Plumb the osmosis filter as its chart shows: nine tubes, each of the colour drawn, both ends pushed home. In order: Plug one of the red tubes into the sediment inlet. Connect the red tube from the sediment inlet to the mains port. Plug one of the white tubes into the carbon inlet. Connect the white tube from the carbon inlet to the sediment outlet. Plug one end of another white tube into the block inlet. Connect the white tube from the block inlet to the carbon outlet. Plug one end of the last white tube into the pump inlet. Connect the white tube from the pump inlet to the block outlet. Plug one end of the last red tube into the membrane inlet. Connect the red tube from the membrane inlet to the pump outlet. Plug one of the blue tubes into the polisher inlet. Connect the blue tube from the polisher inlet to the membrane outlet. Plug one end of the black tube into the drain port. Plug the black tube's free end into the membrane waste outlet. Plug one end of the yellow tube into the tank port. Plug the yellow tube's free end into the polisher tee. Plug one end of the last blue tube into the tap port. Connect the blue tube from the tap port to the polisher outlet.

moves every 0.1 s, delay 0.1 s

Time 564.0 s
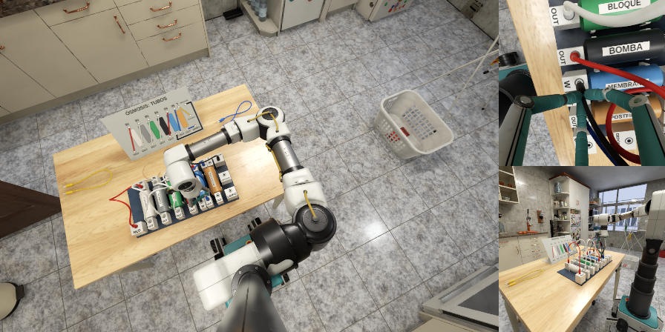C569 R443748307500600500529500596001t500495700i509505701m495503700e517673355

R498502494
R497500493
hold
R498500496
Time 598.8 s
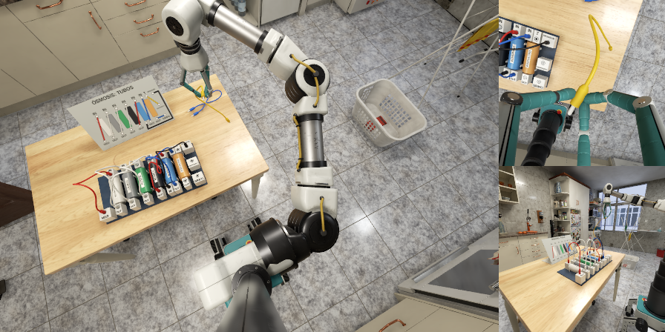C569 R457670386500600500598500518008t500484699i505506696m496506696e537622355

hold
hold
hold
Rm510490495
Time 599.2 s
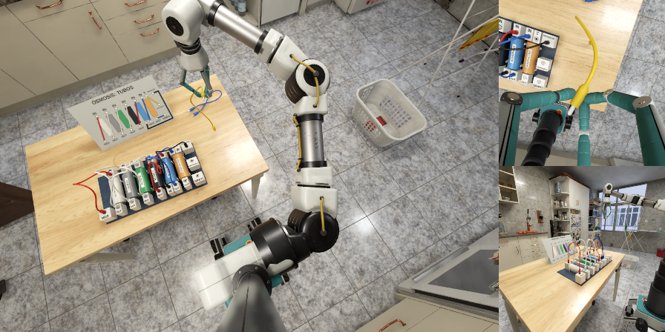C569 R457670386500600500598500518008t500484699i505506696m496506696e537622355

hold
hold
hold
hold
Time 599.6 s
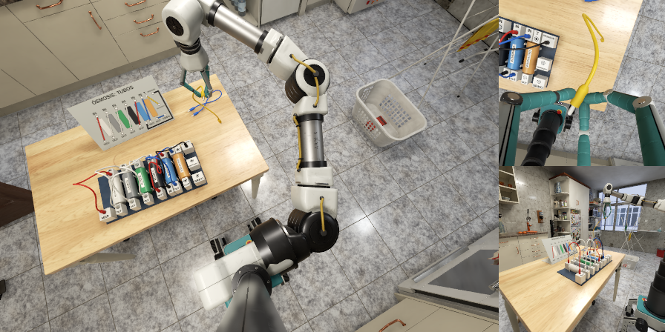C569 R457670386500600500598500518008t500484699i505506696m496506696e537622355

hold
hold
hold
hold
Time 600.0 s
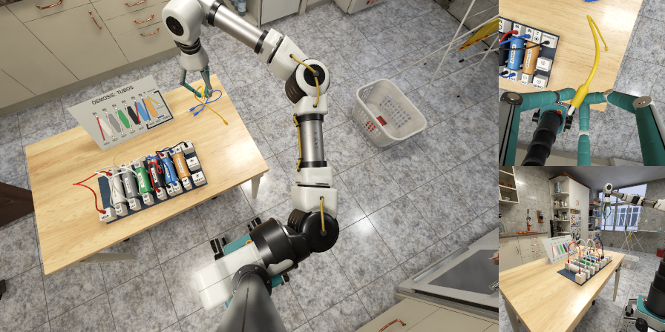C569 R457670386500600500598500518008t500484699i505506696m496506696e537622355

hold
hold
hold
hold
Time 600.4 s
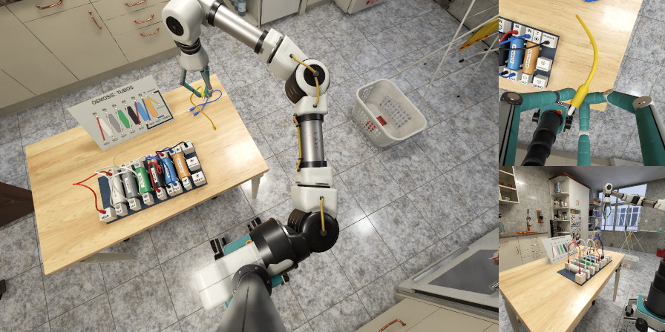C569 R457670386500600500598500518008t500484699i505506696m496506696e537622355

hold
hold
hold
hold
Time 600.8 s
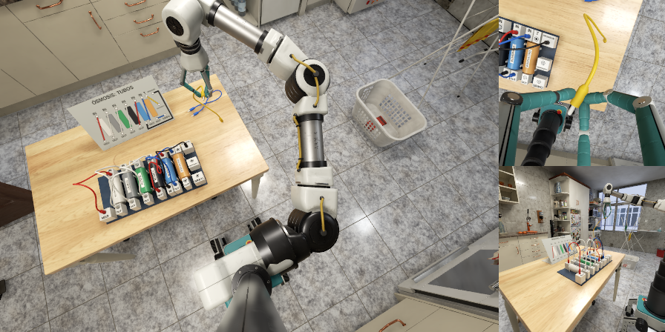C569 R457670386500600500598500518008t500484699i505506696m496506696e537622355

hold
hold
hold
hold
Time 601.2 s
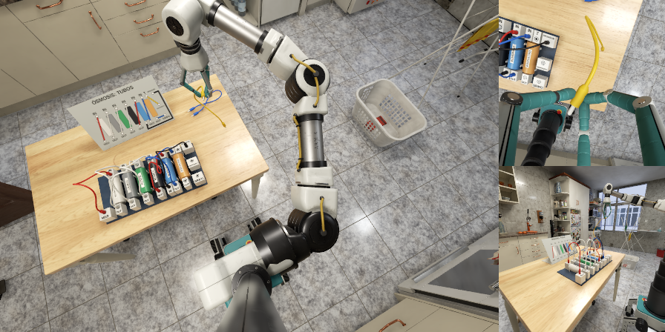C569 R457670386500600500598500518008t500484699i505506696m496506696e537622355

hold
hold
hold
hold
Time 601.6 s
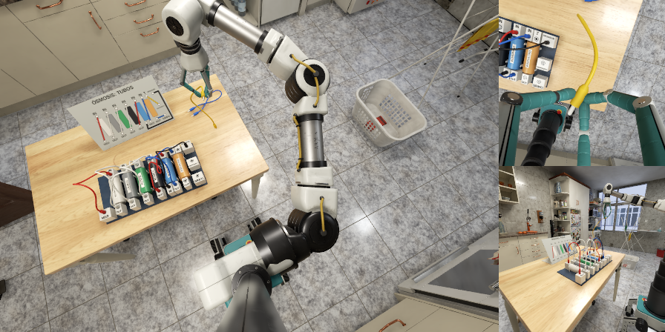C569 R457670386500600500598500518008t500484699i505506696m496506696e537622355

hold
hold
hold
hold
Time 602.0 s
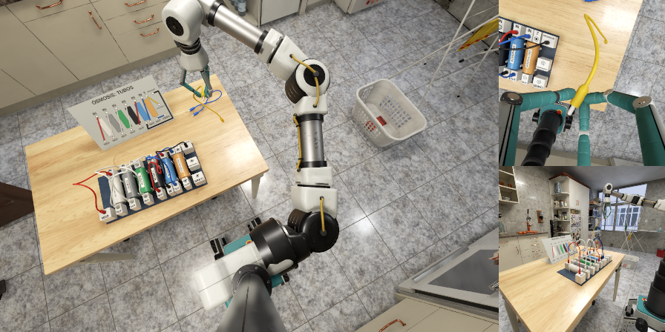C569 R457670386500600500598500518008t500484699i505506696m496506696e537622355

hold
hold
hold
hold
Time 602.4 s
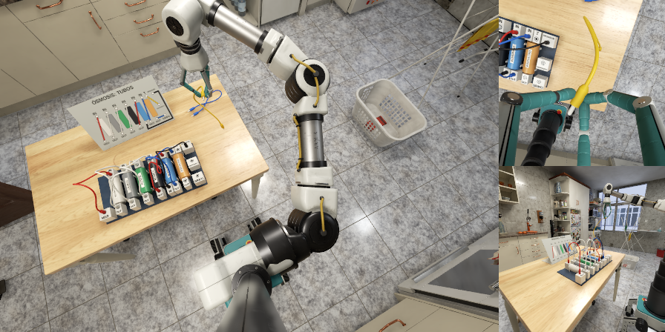C569 R457670386500600500598500518008t500484699i505506696m496506696e537622355

hold
hold
hold
hold
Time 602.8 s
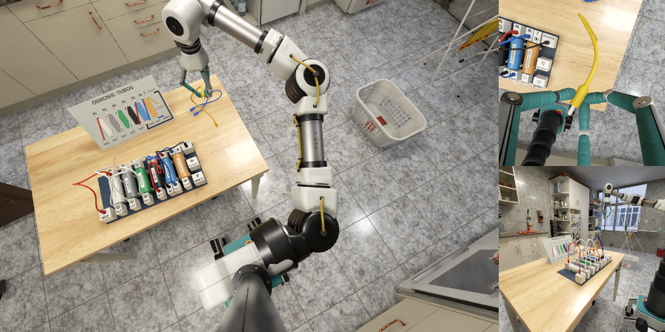C569 R457670386500600500598500518008t500484699i505506696m496506696e537622355

hold
hold
hold
hold
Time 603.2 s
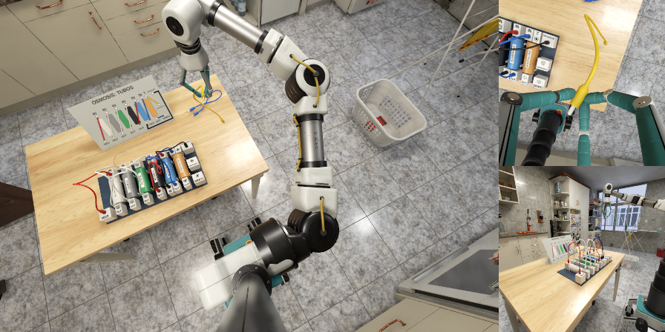C569 R457670386500600500598500518008t500484699i505506696m496506696e537622355

hold
hold
hold
hold
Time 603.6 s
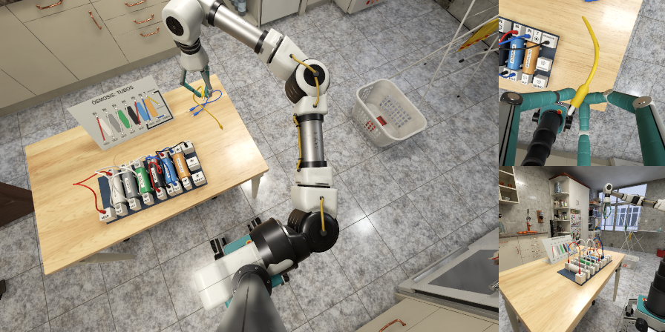C569 R457670386500600500598500518008t500484699i505506696m496506696e537622355

hold
hold
hold
hold
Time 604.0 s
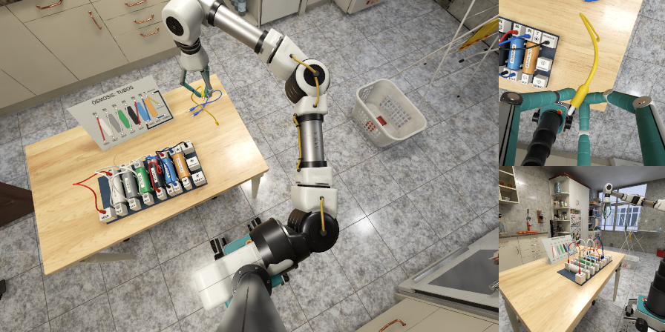C569 R457670386500600500598500518008t500484699i505506696m496506696e537622355

hold
hold
hold
hold
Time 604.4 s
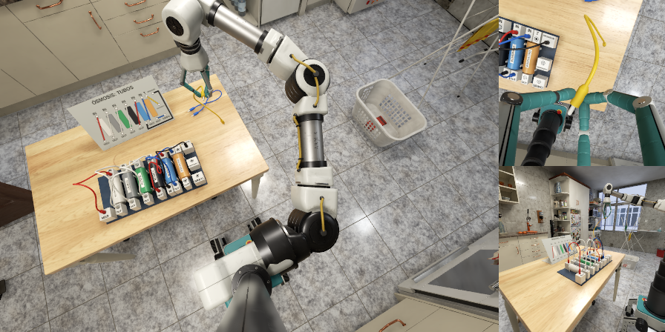C569 R457670386500600500598500518008t500484699i505506696m496506696e537622355

hold
hold
hold
hold
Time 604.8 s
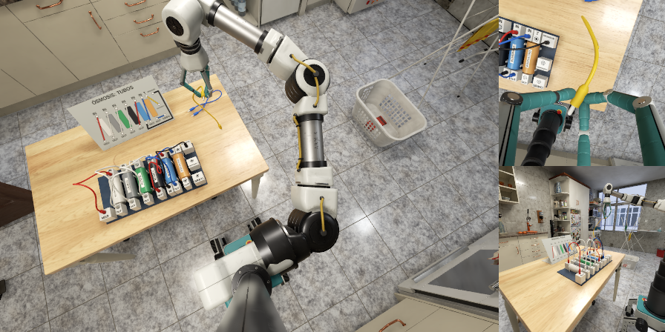C569 R457670386500600500598500518008t500484699i505506696m496506696e537622355

hold
hold
hold
hold
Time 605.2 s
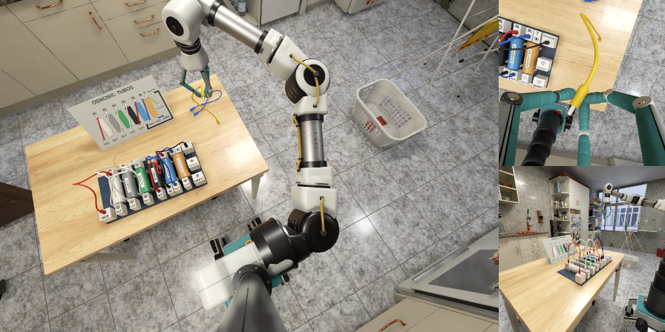C569 R457670386500600500598500518008t500484699i505506696m496506696e537622355

hold
hold
hold
hold
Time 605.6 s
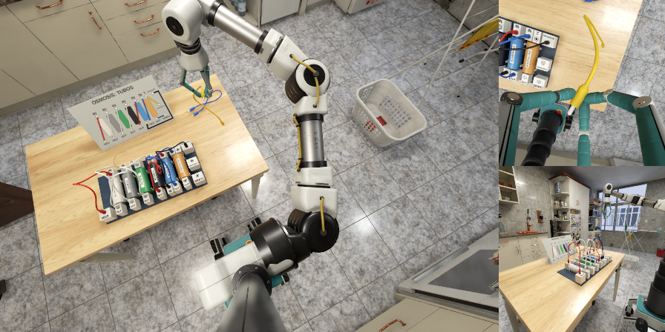C569 R457670386500600500598500518008t500484699i505506696m496506696e537622355

hold
hold
hold
hold
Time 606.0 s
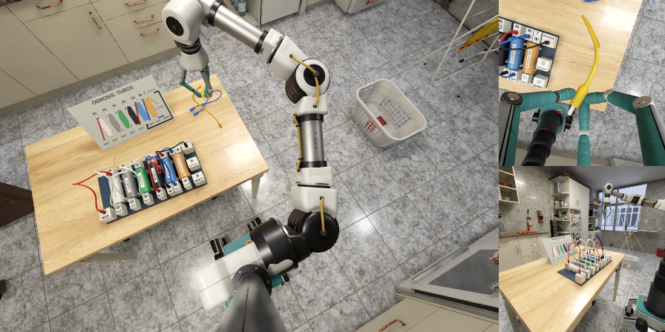C569 R457670386500600500598500518008t500484699i505506696m496506696e537622355

hold
hold
hold
hold
